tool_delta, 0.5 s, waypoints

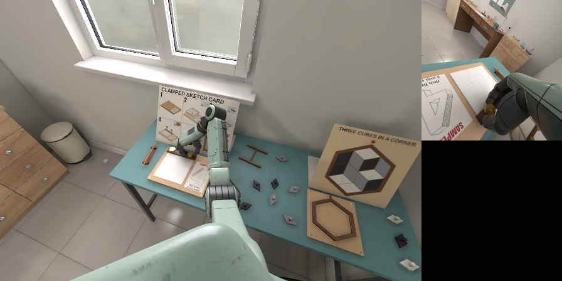R -101 700 542, 0 100 0, -100 0 -3, 25, tips 20 33 148, 31 77 150, 8 78 150, -13 48 80. Base. Head 68 48. Camera 1500, 0 74 67, 100 0 0

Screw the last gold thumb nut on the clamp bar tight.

R501500499500500484480t501517495i498491497m500492497r500500496 B500500500
